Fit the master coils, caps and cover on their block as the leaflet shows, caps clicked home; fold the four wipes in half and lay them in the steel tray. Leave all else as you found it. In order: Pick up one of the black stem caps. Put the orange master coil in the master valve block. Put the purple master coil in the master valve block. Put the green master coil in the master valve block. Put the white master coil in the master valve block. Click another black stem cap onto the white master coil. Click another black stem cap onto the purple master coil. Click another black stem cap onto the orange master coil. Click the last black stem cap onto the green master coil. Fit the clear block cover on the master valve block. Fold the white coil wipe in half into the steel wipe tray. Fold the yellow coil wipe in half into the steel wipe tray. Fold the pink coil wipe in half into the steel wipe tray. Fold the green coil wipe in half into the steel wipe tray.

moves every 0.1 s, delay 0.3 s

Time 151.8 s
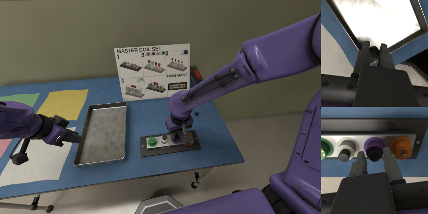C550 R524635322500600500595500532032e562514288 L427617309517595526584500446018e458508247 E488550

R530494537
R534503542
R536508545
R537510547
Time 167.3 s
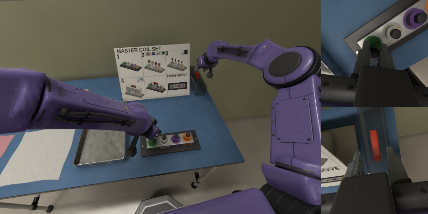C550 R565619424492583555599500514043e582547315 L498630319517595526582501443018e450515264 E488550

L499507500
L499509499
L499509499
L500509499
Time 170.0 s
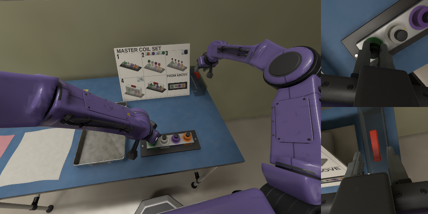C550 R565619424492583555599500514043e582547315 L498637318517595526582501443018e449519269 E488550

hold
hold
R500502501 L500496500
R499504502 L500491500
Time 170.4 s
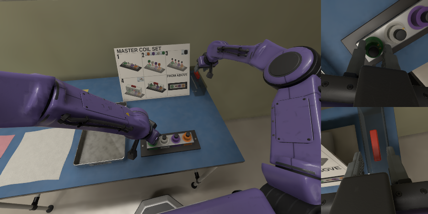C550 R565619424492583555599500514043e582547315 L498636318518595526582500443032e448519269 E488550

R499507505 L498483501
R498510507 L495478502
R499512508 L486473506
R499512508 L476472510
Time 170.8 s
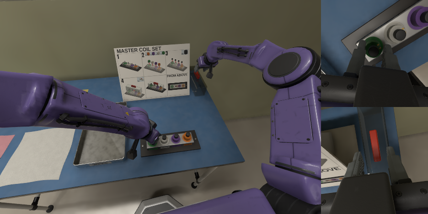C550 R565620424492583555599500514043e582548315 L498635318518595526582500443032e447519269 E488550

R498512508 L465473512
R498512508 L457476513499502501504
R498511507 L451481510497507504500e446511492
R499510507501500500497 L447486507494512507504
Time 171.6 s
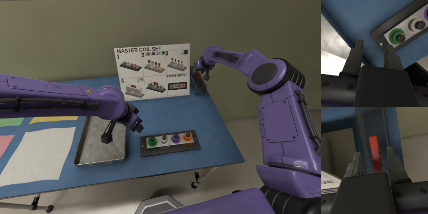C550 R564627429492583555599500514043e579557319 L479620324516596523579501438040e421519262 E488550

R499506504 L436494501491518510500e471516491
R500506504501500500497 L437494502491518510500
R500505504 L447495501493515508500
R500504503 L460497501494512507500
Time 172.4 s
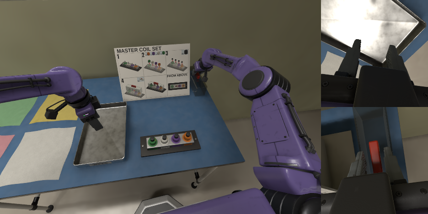C550 R564632432492583555599500514034e577563321 L441615324502600502549500413048e400529256 E488550

hold
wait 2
R501500500500500500490
R502500500500500500478
hold
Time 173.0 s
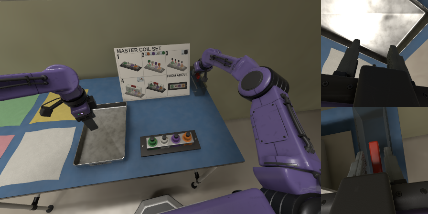C550 R564632432492583556599500514034e576563321 L438615325500600500546500411051e400530256 E488550

hold
R501500500
R501500500500500500492
R501500500500500500492
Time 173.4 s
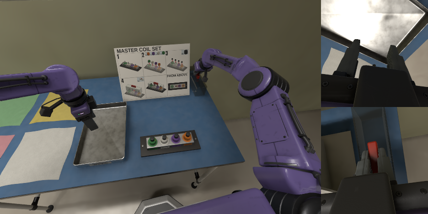C550 R564632432492583556599500514015e577564321 L438615325500600500546500411051e400530256 E488550

R501500500500500500492
hold
hold
hold
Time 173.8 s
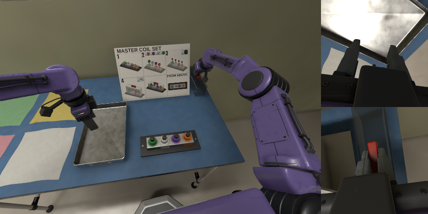C550 R564632432492583556599500515015e577564321 L438615325500600500546500411051e400530256 E488550

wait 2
R500497499
R500494498
R500489495
R501484492
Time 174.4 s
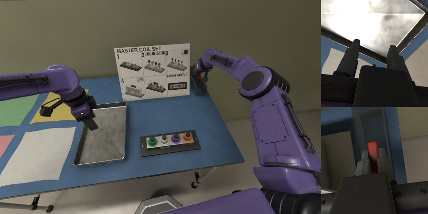C550 R564632432492583556599500515015e577564321 L438615325500600500546500411051e400530256 E488550

R503481482500498500500
R506479471500496500500
R508479462500495500500
R509480456499494500500
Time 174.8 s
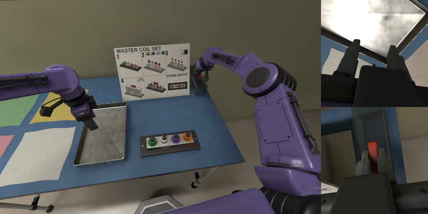C550 R564629431492583556599500515015e578560320 L438615324500600500546500411051e400529256 E488550

R508481454499494500500e531461469
R508482454499494500500
R508482455499494500500
R508482455499494500500
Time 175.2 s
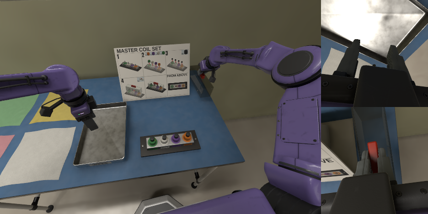C550 R567622419489583555598500520015e586546313 L438615325500600500546500411051e400530256 E488550

R507483455500494500500
R505483455500494500500
R501485456500493500500
R497486458499493500500
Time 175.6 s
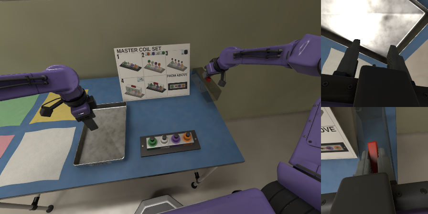C550 R570617404485583554596500527015e595535302 L438615324500600500546500411051e400530256 E488550

R491488460499489500500
R487489462499486500500
R482491463500482500500
R478493464500480500500e529512478
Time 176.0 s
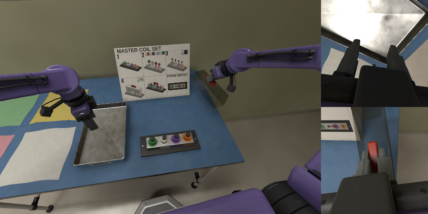C550 R570612390481583553594500534015e602528291 L438615325500600500546500411051e400530256 E488550

R473495465500478500500
R469496465500478500500
R467496466500478500500e521518490
R466496466500478500500e525527494 L500500500
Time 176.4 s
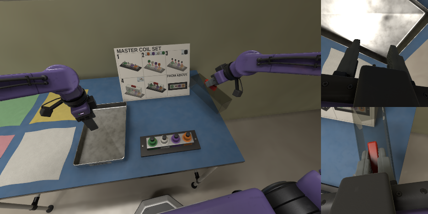C550 R565609377471583548586500552015e610528282 L438615325500600500546500411051e400530256 E488550

R466496466500478500500e525531497
R467496466500478500500
R468496466500478500500
R467496466500478500500
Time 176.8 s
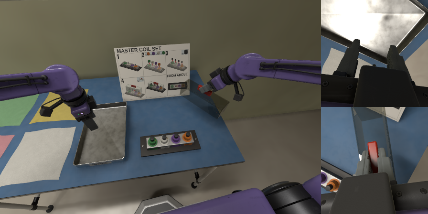C550 R554608366460583539570500571015e618534278 L438615325500600500546500411051e400530256 E488550

R466497465500478500500e506514504
R466497465500478501500e507519507
R468497465500479501500e507523510
R469496465499479501500e506523512
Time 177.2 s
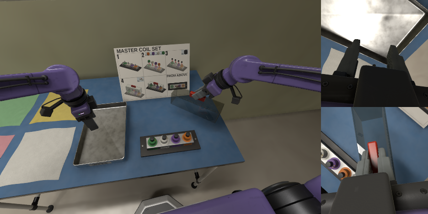C550 R543607355452583528550500587015e623541278 L438615325500600500546500411051e400529256 E488550

R469496466500479501500e502517513
R468496465500479501500e495507514
R468497466500478500500e493498513
R469497465500479500500e488492514
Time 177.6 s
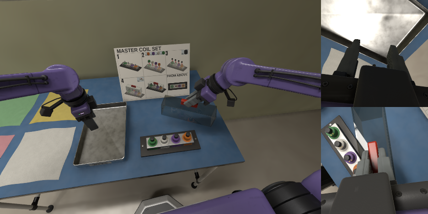C550 R532606343446583515527501596015e625547280 L438615325500600500546500411051e400529256 E488550

R473499467500480500500
R477500470500483501500
R482503474500487501500
R486505477500491500500
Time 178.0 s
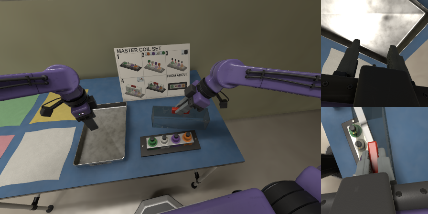C550 R522605331444583501503500600015e623548285 L438615325500600500546500411051e400530256 E488550

R491505482500494500500
R494504486500496500500
hold
hold
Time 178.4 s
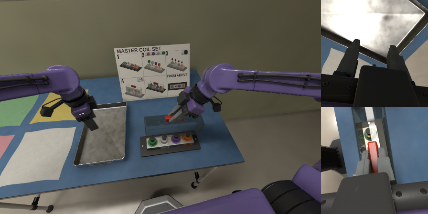C550 R516607323444583493488500599015e620546288 L438616325500600500546500411051e400530256 E488550

R500500499
hold
hold
R500502500
R500505500
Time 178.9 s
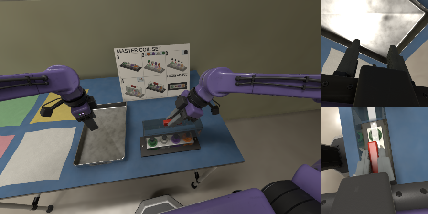C550 R515608320444583491485500599015e619545289 L438615325500600500546500411051e400530256 E488550

R500509500
R500512499
R500514499
R500515499
R500516500
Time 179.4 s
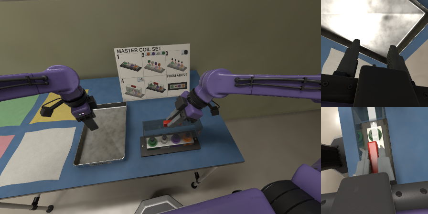C550 R515609320444583492485500599015e619546289 L438615325500600500546500411051e400530256 E488550

R500516500
R500516500
R500515500
R501513499
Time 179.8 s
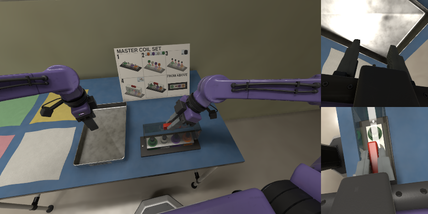C550 R515614320444583491485500599015e619546291 L438615325500600500546500411051e400530256 E488550

R501509499
R501505499
R500502500
hold
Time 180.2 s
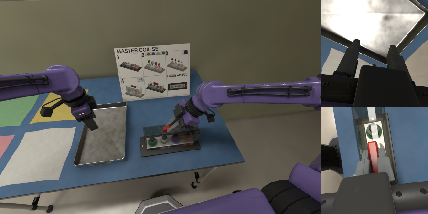C550 R515620320444583491485500599015e618547292 L438615325500600500546500411051e400530256 E488550

hold
hold
R500500500
R499501499
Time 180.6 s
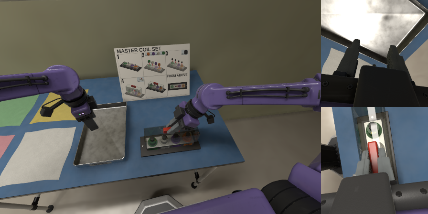C550 R515621320444583491485500599015e618548293 L438615325500600500546500411051e400530256 E488550

R499503499
R498504499
R499506500
R500507500
R500508500
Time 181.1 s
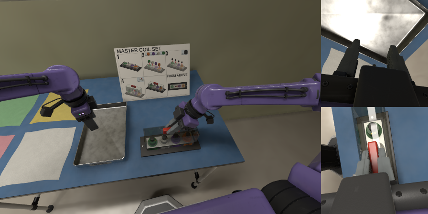C550 R514622320444583492485500599015e617547293 L438615325500600500546500411051e400530256 E488550

R500509500
R500509500
R500509500
R500508500
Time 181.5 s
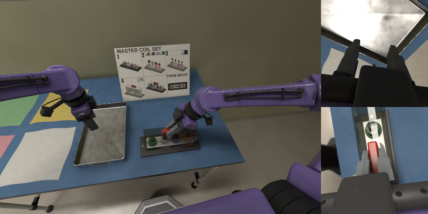C550 R514625320444583491485500599015e617548294 L438615325500600500546500411051e400530256 E488550

R501509499
R501507499
R500505499
R500502500
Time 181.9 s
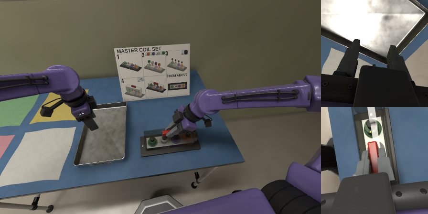C550 R514628320444583491485500599015e616548295 L438615325500600500546500411051e400530256 E488550

R500501500
hold
hold
hold
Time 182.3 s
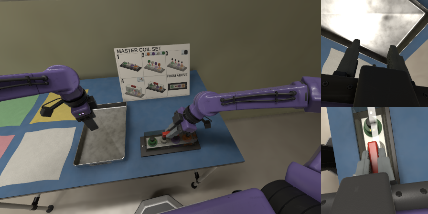C550 R514630320444583491485500599015e615549296 L438615325500600500546500411051e400530256 E488550

hold
R500501500
hold
R500502500
hold
hold
hold
R500503500500500499518
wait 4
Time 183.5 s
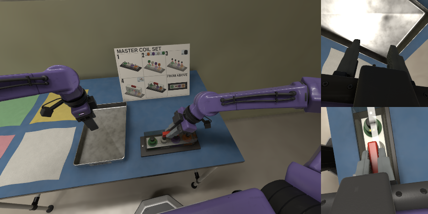C550 R514630320444582492485500599021e615549296 L438615325500600500546500411051e400530257 E488550

hold
R501498500e503504498
R502494500
R504487500
R505481501
R505478502
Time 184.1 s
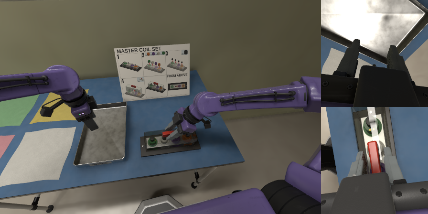C550 R514630320445583492485500599033e615549296 L438615325500600500546500411051e400530256 E488550

R503479503500500500503
R501483504500500496500
R499486505501500491504
R497490505502499485500
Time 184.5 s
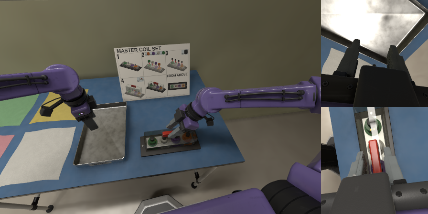C550 R516625320445583492485500599033e618549293 L438615325500600500546500411051e400529256 E488550

R495492506503499482503
R494494507503498481500
R494494508503498481503
R494494509503499481500
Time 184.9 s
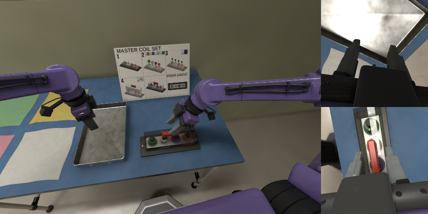C550 R516619322451587492485500599039e614543293 L438615325500600500546500411051e400529256 E488550

R493494509503499480504
R493494509504499480500
R492494508503498481500e453480505
R493494507503499484500e462486503
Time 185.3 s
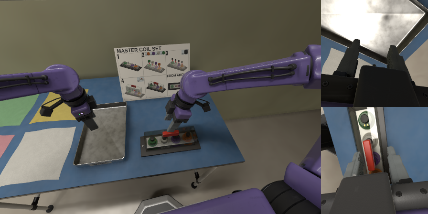C550 R514617324472596495483501599045e600531296 L438615325500600500546500411051e400529256 E488550

R495495505502499488500
hold
hold
R500500500500500499500
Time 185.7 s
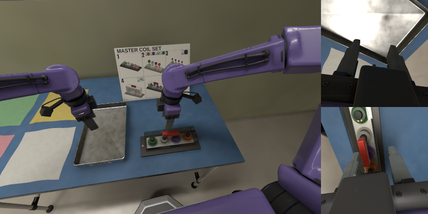C550 R512616327494600498482501598049e585524298 L438615325500600500546500411051e400529256 E488550

hold
hold
R500500500
hold
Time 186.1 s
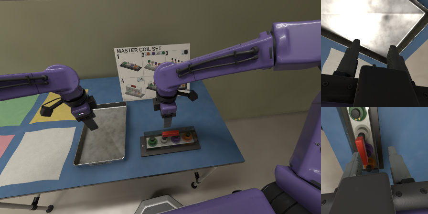C550 R511615328500600499482501598049e580523298 L438615325500600500546500411051e400529256 E488550

hold
R502500500
hold
hold
hold
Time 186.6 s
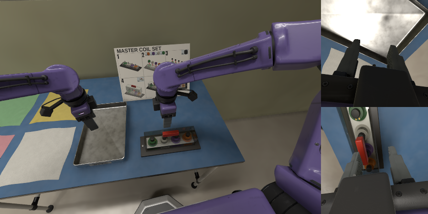C550 R511615328500600499482501598049e580523298 L438615325500600500546500411051e400529256 E488550

hold
B500500502
B500500507
B500500515
B500500523
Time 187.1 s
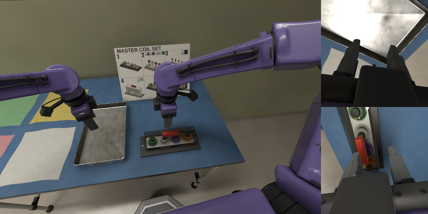C550 R511615328500600499482501598049e580523298 L438615325500600500546500411051e400529256 E488550

B500500530
L498500499 B500500538
R499500500 B500500545
B500500551
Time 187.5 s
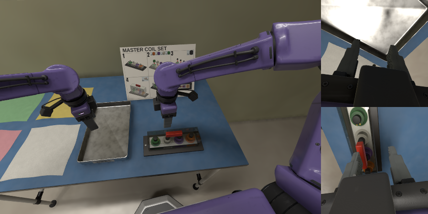C550 R511615328500600499482501598049e581523297 L438615325500600500546500411051e400529257 E488550

B500500557
B500500563
B500500569
B500500573
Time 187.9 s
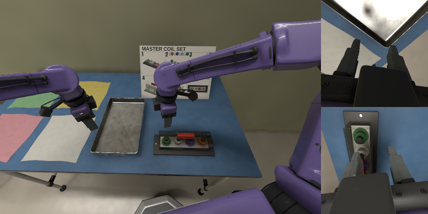C550 R511615328500600499482501598049e582523296 L437615324500600500546500411051e401530258 E488550

B500500577
R499499499 B500500580
B500500584
L499500499 B500500586
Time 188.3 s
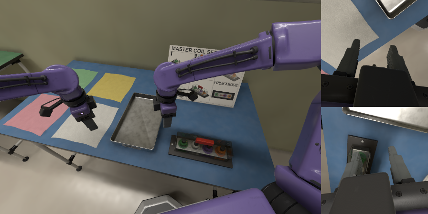C550 R511615328500600499482501598049e582523296 L437615324500600500546500411051e401530259 E488550

B500500587
R500500500 B500500587
B500500588
B500500587
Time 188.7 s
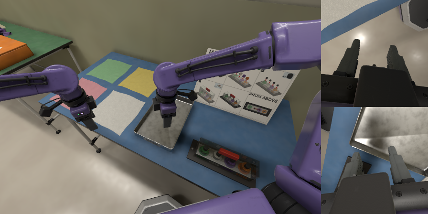C550 R511615328500600499482501598049e582523295 L437615324500600500546500411051e401530259 E488550

B500500586
B500500583
B500500581
L501499500 B500500577
